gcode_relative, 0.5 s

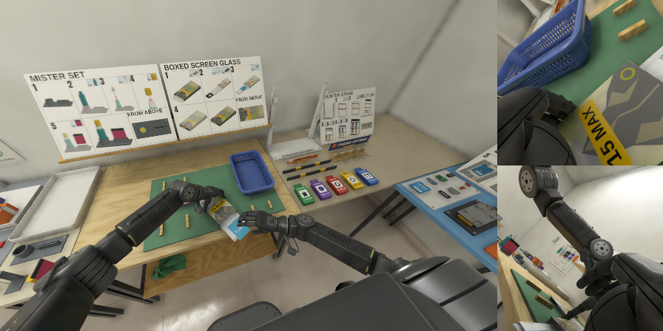R 386 -103 69, 34 69 -64, 27 58 77, 66, tips 13 0 105, 18 78 106, 4 78 106, -11 79 103, -23 80 90. L 555 -5 25, 0 0 -100, -46 89 1, 81, tips 12 13 102, 18 -91 103, 3 -90 105, -10 -90 102, -23 -85 87. Base. Camera 130 -26 663, 67 -22 -71, -31 -95 0

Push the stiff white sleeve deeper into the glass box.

T1 G91 G1 X0.4 Y1.1 Z-9.4 A0.0 B0.0 C0.0 S65.6
T2 G91 G1 X0.0 Y0.0 Z0.0 A0.0 B0.0 C0.0 S77.3
